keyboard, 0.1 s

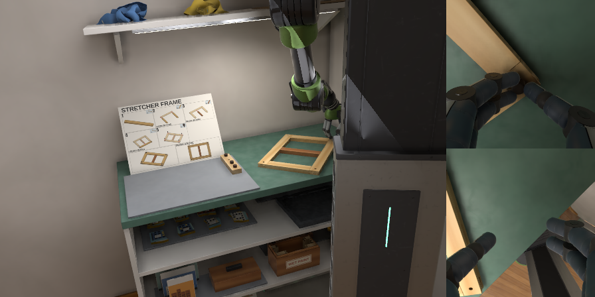R 476 575 1376, 6 100 -3, 88 -7 -46, 55, tips 0 -36 145, 12 36 147, -12 36 147. L 456 627 1580, 0 100 0, 96 0 29, 5, tips 0 12 145, 12 -10 146, -12 -11 146. Base. Camera 662, -3 38 93, 100 9 0

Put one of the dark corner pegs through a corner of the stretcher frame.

R> x1 L> r1 x5 thumb 0 1 1 index 0 -2 1 middle 0 -1 1
